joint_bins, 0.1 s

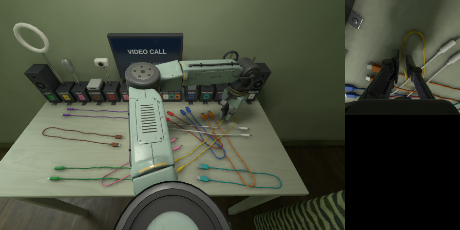R joints -19 97 94 97 -96 -85 -25, 690 -257 34, 0 0 -100, -78 -62 0, 14. Torso joints 608. Base. Head 0 50. Camera 233 0 573, 65 0 -76, 0 -100 0

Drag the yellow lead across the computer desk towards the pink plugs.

128 128 128 128 128 128 128 29 128 128 128 128 128 128
